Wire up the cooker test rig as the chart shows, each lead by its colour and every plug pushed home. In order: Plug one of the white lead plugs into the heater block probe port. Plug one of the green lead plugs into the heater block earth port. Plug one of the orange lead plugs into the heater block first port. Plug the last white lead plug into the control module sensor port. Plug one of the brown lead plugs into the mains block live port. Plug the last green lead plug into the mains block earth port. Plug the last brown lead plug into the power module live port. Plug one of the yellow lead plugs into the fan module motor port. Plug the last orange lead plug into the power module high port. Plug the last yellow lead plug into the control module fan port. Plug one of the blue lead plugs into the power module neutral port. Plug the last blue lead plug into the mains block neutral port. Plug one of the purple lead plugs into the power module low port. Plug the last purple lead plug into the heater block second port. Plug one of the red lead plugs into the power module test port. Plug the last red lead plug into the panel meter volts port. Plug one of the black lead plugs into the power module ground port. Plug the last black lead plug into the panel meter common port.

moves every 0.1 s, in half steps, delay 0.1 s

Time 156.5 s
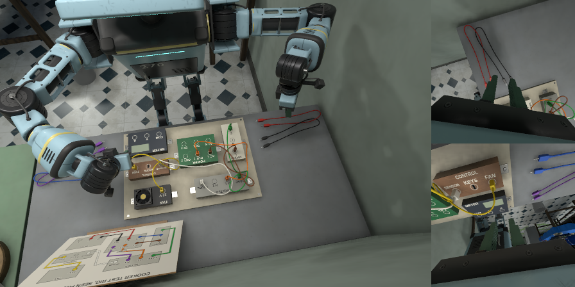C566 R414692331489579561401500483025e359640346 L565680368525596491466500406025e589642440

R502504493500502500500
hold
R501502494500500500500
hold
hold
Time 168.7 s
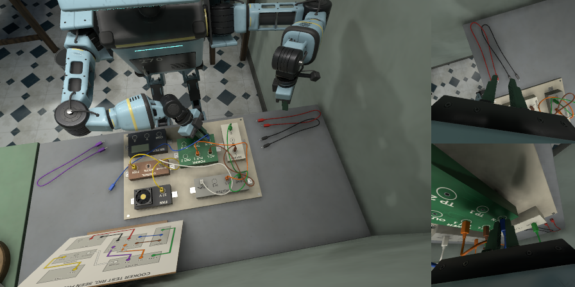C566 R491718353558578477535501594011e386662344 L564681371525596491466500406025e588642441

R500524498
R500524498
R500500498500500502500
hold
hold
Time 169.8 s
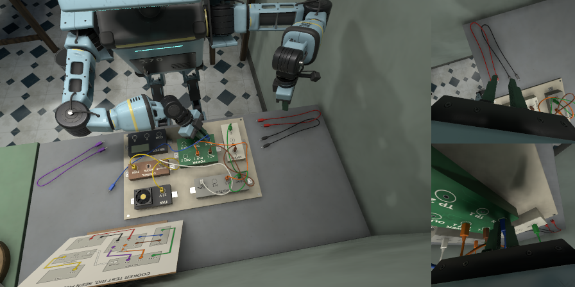C566 R491719353557579478535501594023e386662344 L565681371525596491466500406025e588642441

hold
R497494503
R487482505
R474464510
R457440517
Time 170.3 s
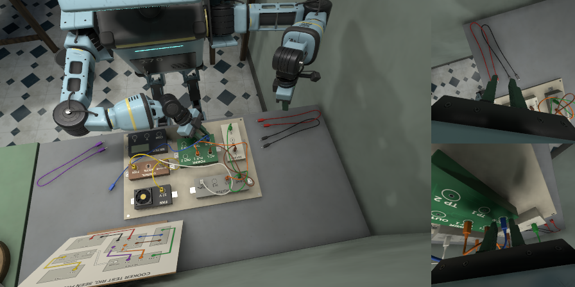C566 R488715354557579478535501594025e383660344 L565681371525597491466500406025e588642441

R443420522500506500500
R439416521503518505500
R441424512507534511521
R438448488510554516500
R433472469515566519500
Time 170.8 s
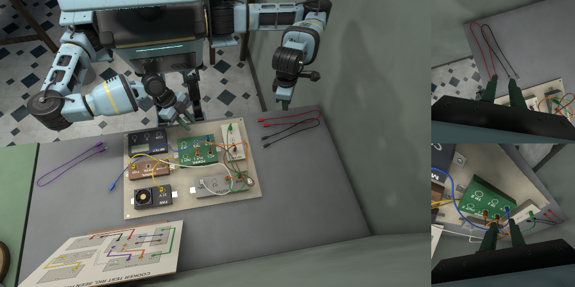C566 R472696357545584468557500582040e376646344 L565681371525597491466500406025e588642441

R429490459517572519500
R428500458518572516500e490478502
R431502459522572513500
R433502462523572511500
R437502468525572509500
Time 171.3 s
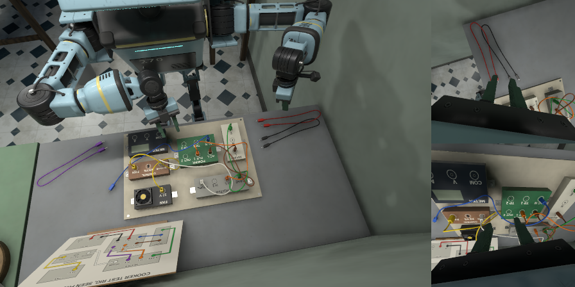C566 R453695346510594467595500530046e373642345 L565681371525597491466500406025e588642441

R439502469524572505500
R442504471523572501500
R444504472524570498500
R446502474523570494500
R448500473523570492500e453506511
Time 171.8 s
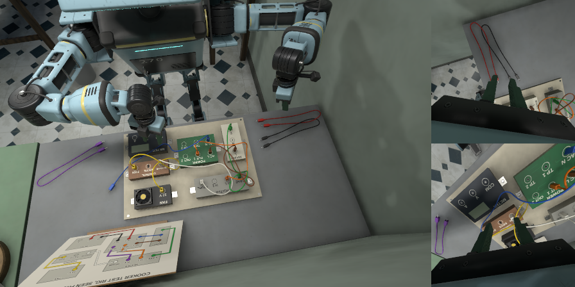C566 R438695339495599488593500464046e363645346 L565681371525597491466500406025e588642441

R452500472522570489500
R454500472519570485500
R454502472517570484500
R456500469514570482500
R456500469511570479500
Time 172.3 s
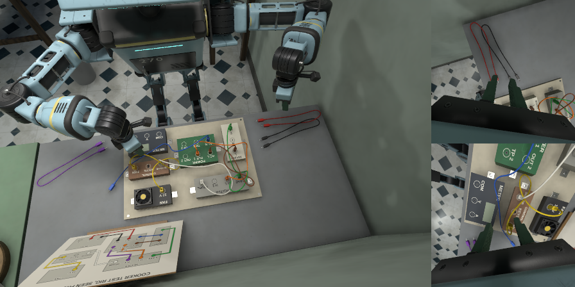C566 R425695331508600506552501415046e347649351 L564681371525597491466500406025e588642442

R455500467509570477500
R457498465505570478500e431508539
R456498463503570477500e434506542
R456498461498570476500e437508546
R453498460496570476500
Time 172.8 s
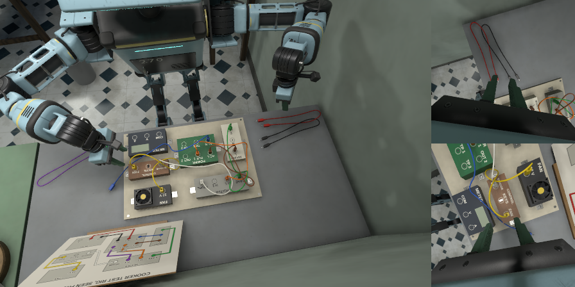C566 R414695321531595497489500401046e329652362 L565681371525597491466500406025e588642441

R451502458492570477500
R449504457491572478500
R446512455487572480500
R449522457486570483500
R459540465482570484500
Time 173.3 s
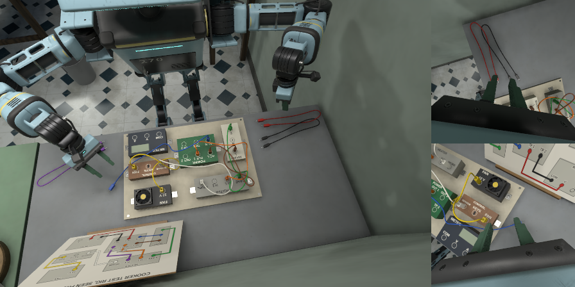C566 R400697310537586464430500429046e317655374 L564681371525597491466500406025e588642441

R469556474480570486500
R482566484479568489500
R489568490479564491500e514538489
R492570494480558494500e525542477
R495568495483548498500
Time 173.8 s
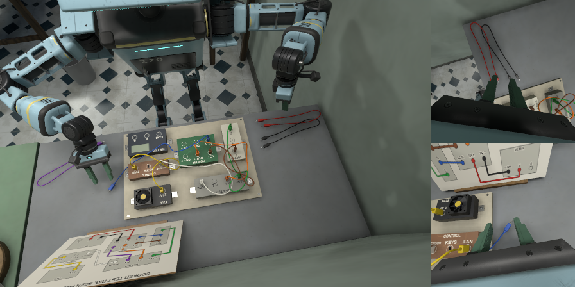C566 R394714305513574433402500481046e318664375 L565681371525597491466500406025e588642441

R498560499489530498500
R498548500
R498526500
hold
hold
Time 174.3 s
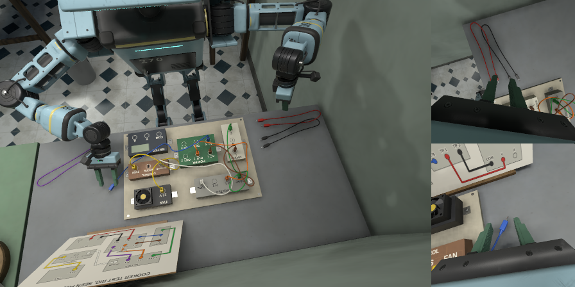C566 R394725305504570429400500494046e321671373 L564681371525596491466500406025e588642441

hold
R501502498502504500490
R501504496504512499500
R501506496506518501500
R501508496508518500500
R501508498508518500500
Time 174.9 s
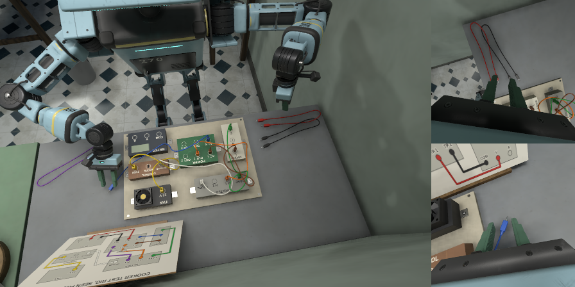C566 R394726304497573432400501505036e325673370 L565681371525596491466500406025e588642441

R500508498508520498500
R500510500508518498500e521504483
R498512500506516501500e517500484
R500512500504510501500
R500512500 L500500500
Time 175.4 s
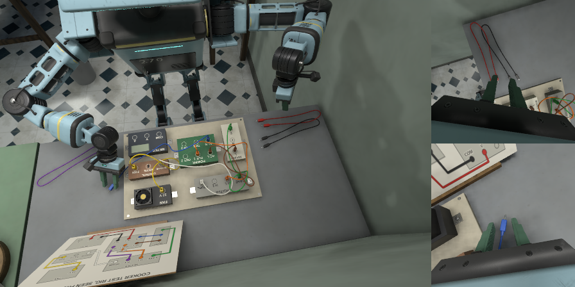C566 R394729304488577438402500520036e329674366 L565681371525597491466500406025e588642441

R500510500
R500510500
R500510500
R500510500
R500500500
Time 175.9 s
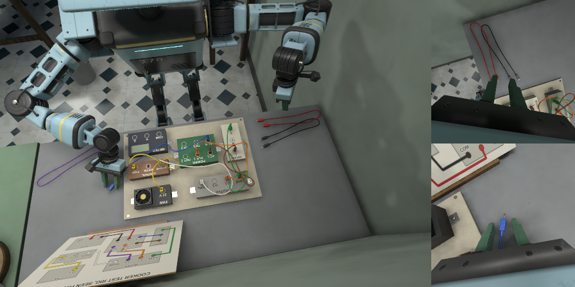C566 R394730304487577437402500520036e330675366 L564681371525596491466500406025e588642441

hold
hold
hold
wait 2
R500500500500502500464
hold
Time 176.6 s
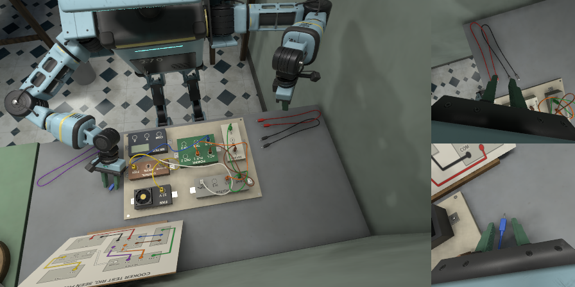C566 R394730304487577438402500521026e330675366 L564681371525596491466500406025e588642441

hold
R500498500
R500482500
R500464500
R500450500
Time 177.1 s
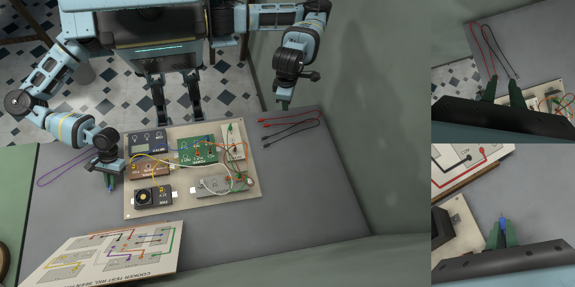C566 R394727304487577438402500521011e329673365 L564681371525596491466500406025e588642441

R500446500
R500464500
hold
hold
hold
R500468500506504499500
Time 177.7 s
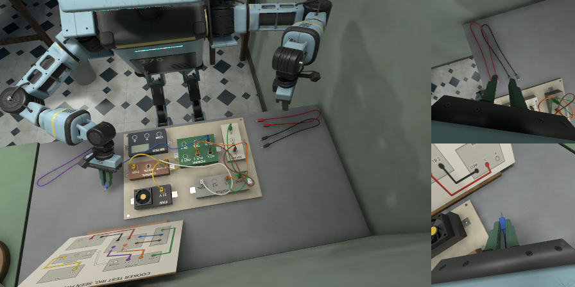C566 R394719304487577438402500521011e329671365 L564681371525597491466500406025e588642441

R500434502514510497500e505468486
R505410511519516495500e513456478
R513406520521520495500e524454472
R532416540525520492500
R551434560526522490500e545462465
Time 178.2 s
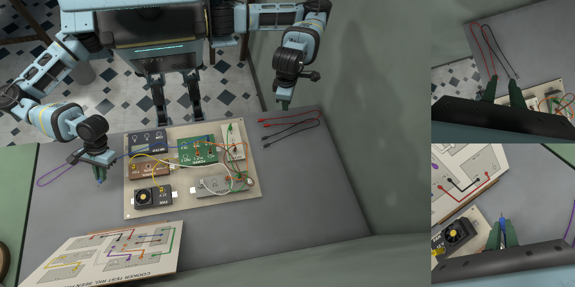C566 R396700307484586451406501533011e333661359 L564681371525596491466500406025e588642441

R568462576526522490500e551454463
R576486585526524490500e553446465
R579500590528526487500e553444471
R581500590529526483500e552444477
R581502590528526481500e545462481
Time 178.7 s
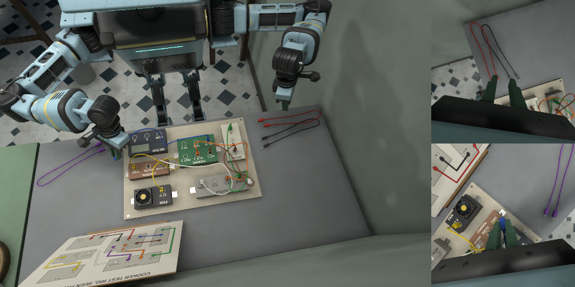C566 R414693329486596477415500552011e347647351 L565681371525596491466500406025e588642441

R581506590528526481500e547490481
R586502584526526479500e547508481
R591502579525528477500e549516482
R599502571525528476500e554520483
R605500561525528474500
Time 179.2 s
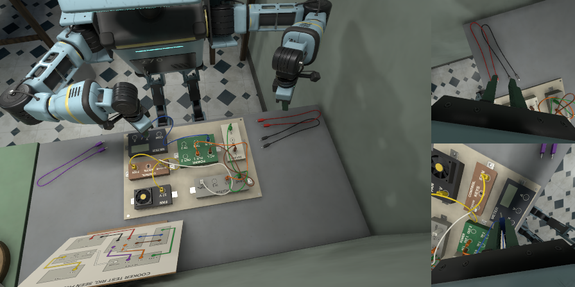C566 R437693351502600502430500571011e361648346 L564681371525596491466500406025e588642441

R611500550523526474500
R616500536520526473500
R618500529518526471500
R619498523516528472500
R620498519514526472500
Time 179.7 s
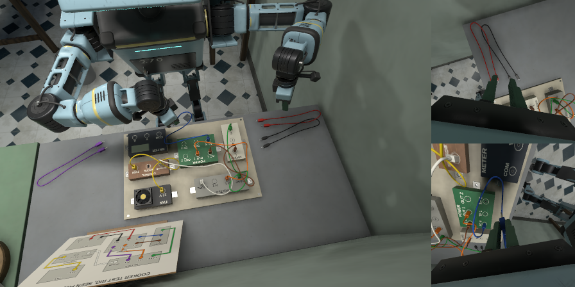C566 R467693362527595517449500586011e378655344 L564681371525596491466500406025e588642441

R614498514512524472500
R588498506509518477500
R561498496506514484500
R548500495503508487500e531546509
R544500496502508489500e547604524
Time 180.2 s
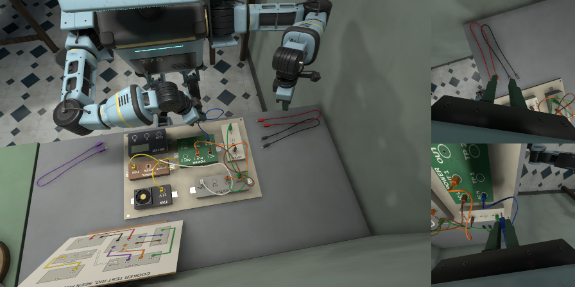C566 R490692364548586519465499594011e390663345 L564681371525596491466500406025e588642441

R544500494504510491500e553614535
R559502480505514486500e551574531
R584500464504518481500e551532523
R593516457505520478500
R586536457503520477500
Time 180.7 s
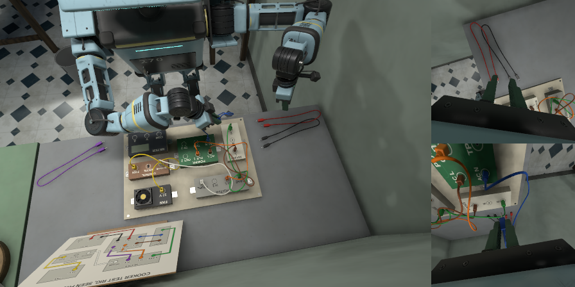C566 R507692359560578516475499597011e404681352 L564681371525596491466500406025e588642441

R558560468502514481500e522554530
R525576484500508490500
R505572497
R498556500
R498534500500500500500
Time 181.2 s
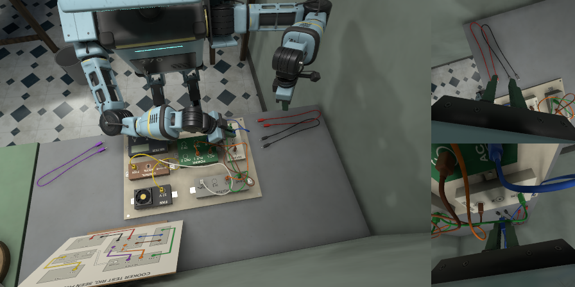C566 R518708354570571511484500599011e406692358 L564681371525596491466500406025e588642441

R500514500
hold
hold
hold
R500502500
R500504502
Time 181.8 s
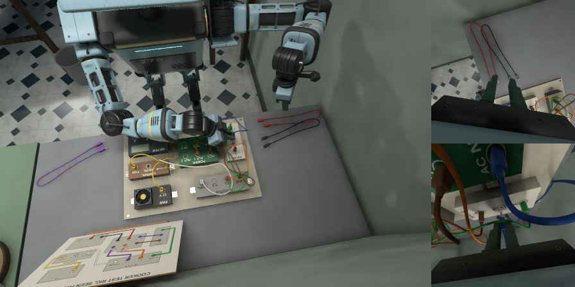C566 R518711354570571511484500599011e405693358 L564681371525596491466500406025e588642441

R500508502
R501508504
R500510502
R500510502
R500510500
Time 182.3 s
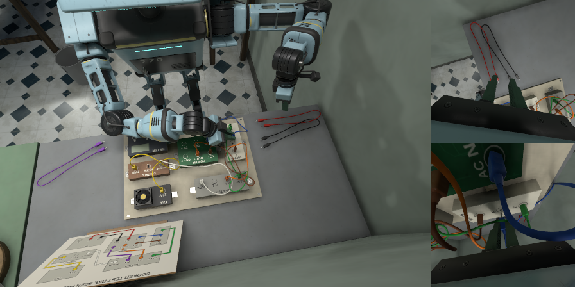C566 R518713354569571511484500599011e405694359 L564681371525597491466500406025e588642441

R500510500
R500510500
R500510500
R500510500
R500512500500498500500
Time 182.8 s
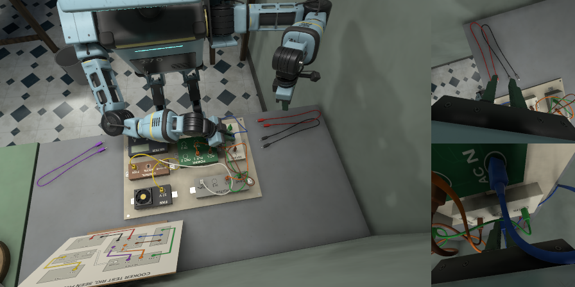C566 R518715354570571511484500599011e405695360 L564681371525596491466500406025e588642441

R500500500500500500500
hold
hold
hold
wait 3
R500502500
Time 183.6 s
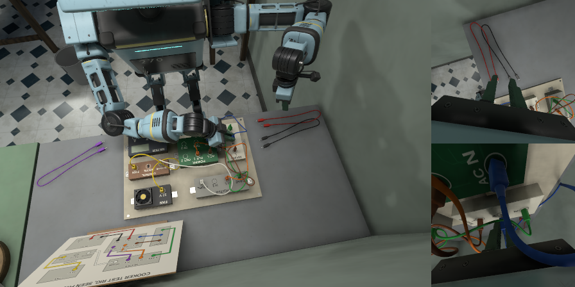C566 R518716354570571511484500599011e405695360 L565681371525597491466500406025e588642441

R500506500
R500510500
R500514500
R500516500
R500518500
R500520500
